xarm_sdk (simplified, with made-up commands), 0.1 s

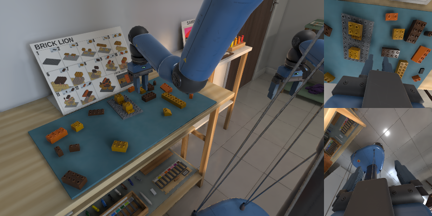R 246 -252 92, 0 0 -100, -21 -98 0, 94. L 534 269 82, 0 0 -100, 26 -97 0, 29. Camera -216 516 539, 74 -34 -58, -41 -91 2
right.set_servo_cartesian([246.1, -251.9, 91.6, 179.7, 0.0, -11.9])
right.set_gripper_position(850)
left.set_servo_cartesian([533.7, 269.4, 82.3, -179.9, 0.0, 14.9])
left.set_gripper_position(265)

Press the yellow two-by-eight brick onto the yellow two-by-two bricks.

right.set_servo_cartesian([246.4, -251.4, 91.5, 179.7, 0.0, -11.9])
left.set_servo_cartesian([512.2, 221.1, 76.0, -179.9, 0.0, 16.4])
